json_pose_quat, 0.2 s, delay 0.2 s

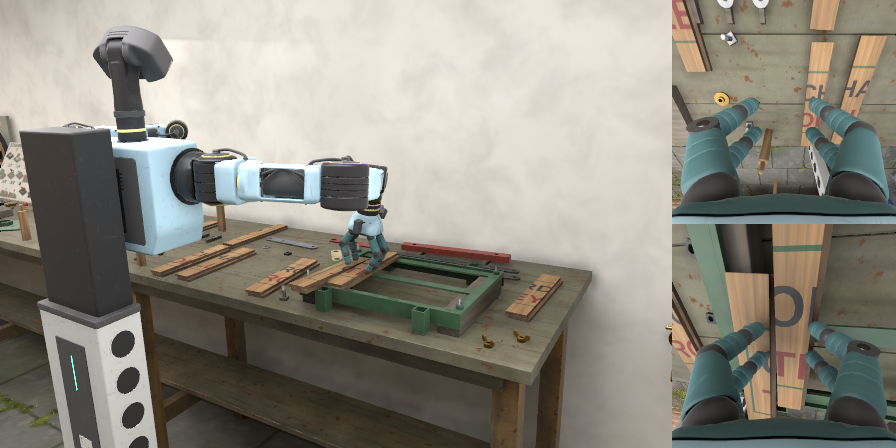R 424 -364 900, 1 17 -99, 1 -99 -17, 45, tips 18 -28 131, 19 34 131, -19 33 131, -19 -28 130. L 432 293 994, 0 0 -100, 0 -100 0, 51, tips 19 33 131, 19 -34 131, -19 -34 131, -19 34 131. Base. Camera -733 -1077 1357, 80 54 -25, 55 -83 -4
{"right": {"position": [0.424, -0.364, 0.900], "rotation": [0.085, -0.996, -0.003, -0.006], "gripper": 0.045, "thumb": [0.018, -0.028, 0.131], "index": [0.019, 0.034, 0.131], "middle": [-0.019, 0.033, 0.131], "ring": [-0.019, -0.028, 0.130]}, "left": {"position": [0.432, 0.293, 0.994], "rotation": [0.001, -1.000, 0.000, 0.001], "gripper": 0.051, "thumb": [0.019, 0.033, 0.131], "index": [0.019, -0.034, 0.131], "middle": [-0.019, -0.034, 0.131], "ring": [-0.019, 0.034, 0.131]}, "base": [0.000, 0.000, 0.000]}

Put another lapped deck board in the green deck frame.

{"right": {"position": [0.417, -0.358, 0.898], "rotation": [0.091, -0.996, -0.003, -0.002], "gripper": 0.026, "index": [0.019, 0.017, 0.128], "middle": [-0.019, 0.016, 0.128]}, "left": {"position": [0.431, 0.294, 0.994], "rotation": [-0.001, -1.000, 0.000, 0.001], "thumb": [0.019, 0.034, 0.131]}}
